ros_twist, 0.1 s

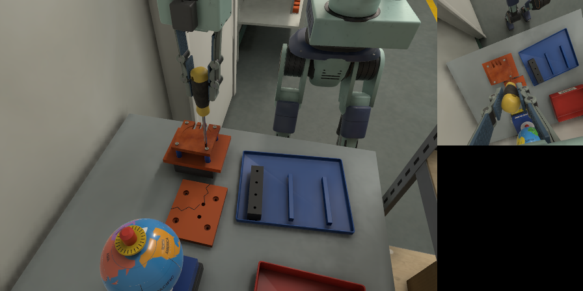R 480 -344 267, 1 -1 -100, 19 98 -1, 32. Base. Camera 902 -241 589, -65 -12 -75, -15 99 -3

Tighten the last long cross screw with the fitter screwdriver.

twist: {linear: {x: 0.006, y: -0.010, z: -0.003}, angular: {x: -0.01, y: -0.04, z: 2.05}}
gripper: {position: 0.023}
cmd_vel: {linear: {x: 0.000, y: 0.000}, angular: {z: 0.00}}
